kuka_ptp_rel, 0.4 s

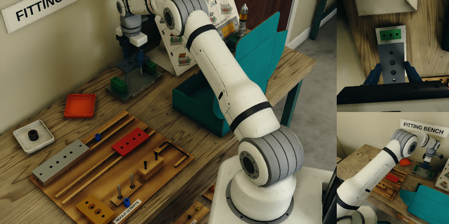R joints 47 61 58 0 60 72, 545 -522 965, 1 0 -100, -87 49 -1, 58. Torso joints 611. Base. Camera 137 646 1913, 17 -69 -70, -97 -23 0

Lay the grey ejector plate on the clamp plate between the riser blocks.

PTP_REL {A1 0.04, A2 3.58, A3 -0.87, A4 0.28, A5 -2.42, A6 -0.32}
GRIP(47.9)
